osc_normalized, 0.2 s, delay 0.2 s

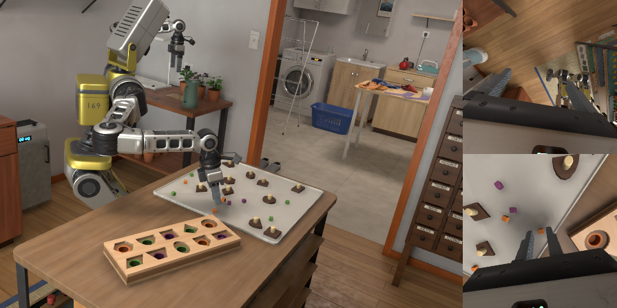R 274 -542 60, 26 -4 -97, -15 -99 0, 26. L 377 437 288, 0 0 -100, 0 -100 0, 110. Base. Camera -205 -1641 690, 39 84 -36, 92 -37 13

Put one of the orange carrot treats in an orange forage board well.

[0.004, 0.008, -0.088, 0.000, 0.000, 0.000, 0.53, 0.000, 0.000, 0.000, 0.000, 0.000, 0.000, -1.00, 0.000, 0.000, 0.000]
